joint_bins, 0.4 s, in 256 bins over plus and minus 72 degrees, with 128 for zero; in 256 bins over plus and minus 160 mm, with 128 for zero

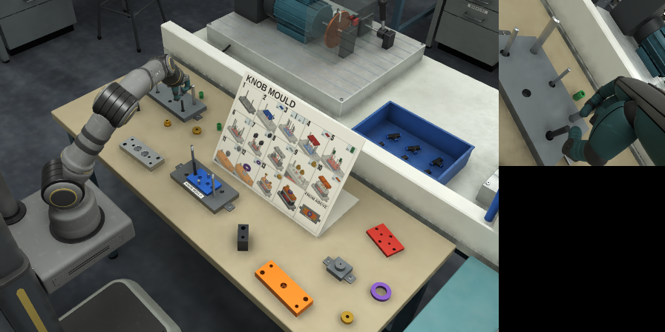R joints -150 -37 -122 95 -52 33 30, 567 153 76, 0 0 -100, 94 34 0, 9, tips 15 24 91, 15 54 92, 5 37 62. Torso joints 487. Base. Camera -239 -983 1151, 49 50 -71, 72 -70 0

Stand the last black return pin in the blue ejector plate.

128 128 128 128 127 128 128 27 128 128 128 128 128 128 128 128 128 128 128 128 128
